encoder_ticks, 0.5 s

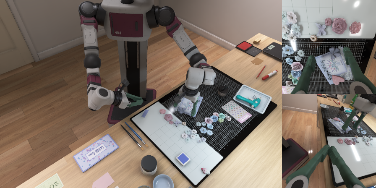R joints 58 -3 29 -116 96 -101, 465 107 70, -40 77 -50, 89 46 0, 0. L joints 34 44 81 -134 114 -25, 471 332 46, 3 -4 -100, -49 -87 2, 80. Torso joints 629. Camera 1121 181 822, -68 -7 -73, -10 100 0
2710,2009,2375,732,3136,897,0,2437,2545,2965,519,3347,1766,80,629

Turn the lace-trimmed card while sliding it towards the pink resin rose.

2709,2009,2375,732,3136,897,0,2444,2539,2955,513,3348,1711,80,629
